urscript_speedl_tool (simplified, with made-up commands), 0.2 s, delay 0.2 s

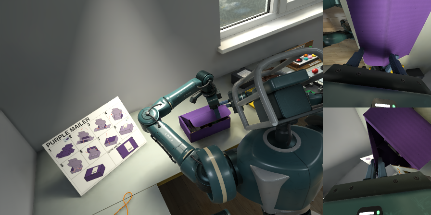R 149 773 924, -94 30 14, 21 86 -46, 7. L 129 737 854, 21 98 8, -8 -6 99, 72. Base. Camera 1698, -12 61 78, 98 19 0

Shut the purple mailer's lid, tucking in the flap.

right: speedl(in_tool([0.000, 0.000, 0.000, 0.00, 0.00, 0.00]), a=5)
right: rq_move(244)
left: speedl(in_tool([0.023, 0.034, 0.050, -0.23, 0.07, 0.06]), a=5)
left: rq_move(88)
set_base([0.000, 0.000, 0.00])
